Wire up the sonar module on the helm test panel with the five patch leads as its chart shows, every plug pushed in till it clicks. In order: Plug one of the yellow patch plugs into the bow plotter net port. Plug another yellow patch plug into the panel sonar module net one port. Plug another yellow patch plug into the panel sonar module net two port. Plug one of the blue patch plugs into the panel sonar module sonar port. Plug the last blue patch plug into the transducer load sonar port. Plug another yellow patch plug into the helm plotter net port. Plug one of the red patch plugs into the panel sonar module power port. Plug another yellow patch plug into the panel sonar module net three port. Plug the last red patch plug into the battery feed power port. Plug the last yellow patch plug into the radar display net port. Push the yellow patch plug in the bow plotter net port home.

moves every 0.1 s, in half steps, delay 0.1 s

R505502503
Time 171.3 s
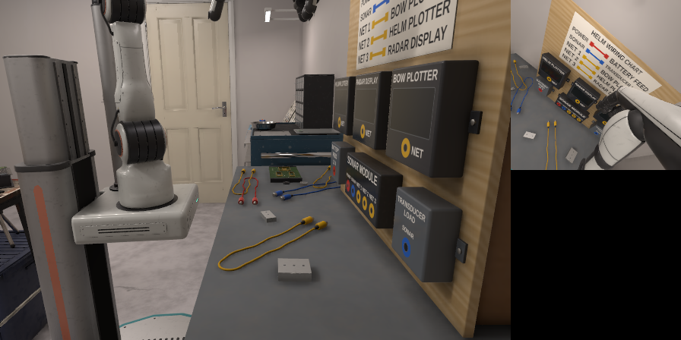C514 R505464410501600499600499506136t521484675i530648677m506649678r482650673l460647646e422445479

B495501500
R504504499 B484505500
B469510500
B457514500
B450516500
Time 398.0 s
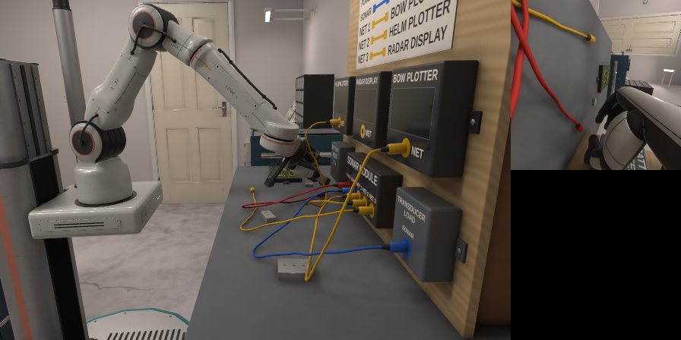C514 R552570497576559527466502594015t524541655i525593657m509562604r486557593l470555584e445465469

R512540499
R508534500
R504524499t500501500
R504518499
R504512499
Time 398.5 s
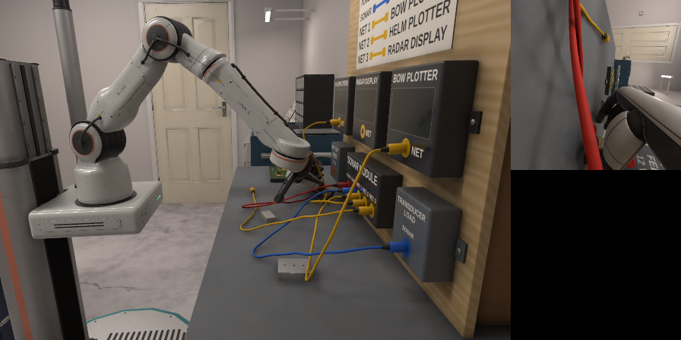C514 R554579497575559531461500592015t524541655i525593657m509561605r486557594l470555584e452471467

hold
Rt501500500i500499500
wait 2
R502506500t501504500i501495500
R500506498
Ri500495500
Rt500502500i500494499
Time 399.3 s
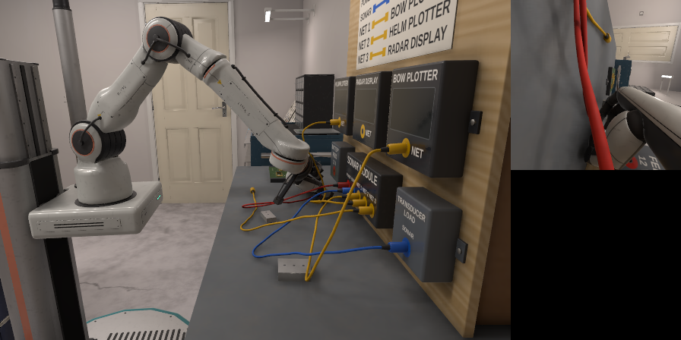C514 R554579497575559531462500592010t524544654i525590657m509561605r486557594l470555584e452471467

R502506498t500502500
Ri501495500
Rt501503500i501495500
Rt501503500i501495500
R504496499t500504500i500494500
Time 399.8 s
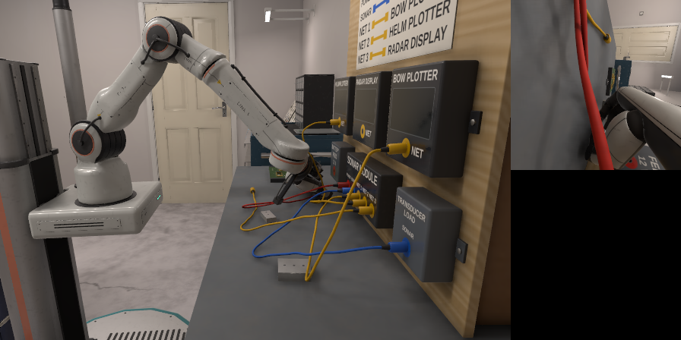C514 R554579497575559531461500592004t524547655i526584657m509561605r486557594l470555584e452471467

R504478499500502500500t500499500i500498500
R498454498498512500500t501504498i501495497m500500499r500500499l500500499
R489436498494524501500t501512494i502489492m500500496r500500496l500500497
R483428497492530502500t502519490i503483489m500500495l501500496
R476430493490532502500m500500495r500500496l501501496
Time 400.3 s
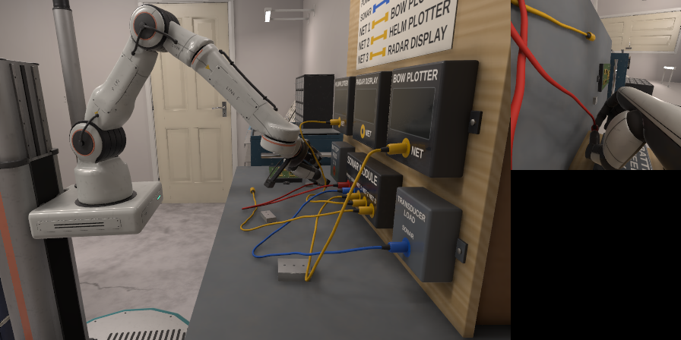C514 R552568496578559520473502596001t525550653i526581656m509562602r486557591l470555582e444464470

R477430488490532502500t502519492i504482490m500500495r500500496l501501496
R481430490492532500500m500500496r500500496l501501496
R490440492494528501500m500500496r500501496l500501497
R494454493494520501500t502517492i497481489m500500496r500501496l500501497
R499474494496512501500t503518491m500500496r499501496l500501497
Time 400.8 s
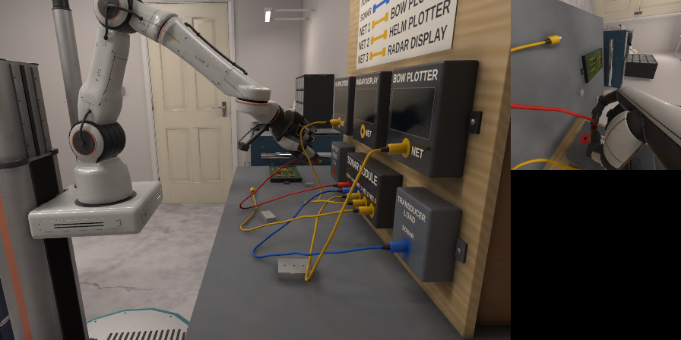C514 R547550492579561494501509600000t524551653i534581657m509562595r486557585l470557577e420450478

Rt503516493i497482490m500500496r499501496l500501497
Rt504518492i504480489m500501497
Rt503519491m500502498r500502498l500501498
Rt503520490i504479488m500502498l500501499
Rr500502499
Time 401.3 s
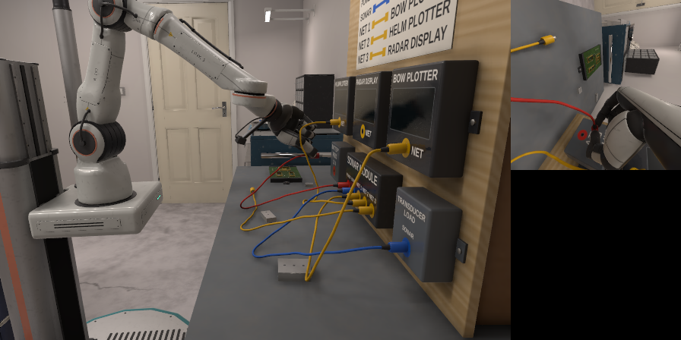C514 R546547492579561490505510599000t524550654i526581657m509563590r486559580l469559573e416449480

R512520499500498500500
R525542501500494500500
R533558501500492500500
R533558501500492500500
R529542502
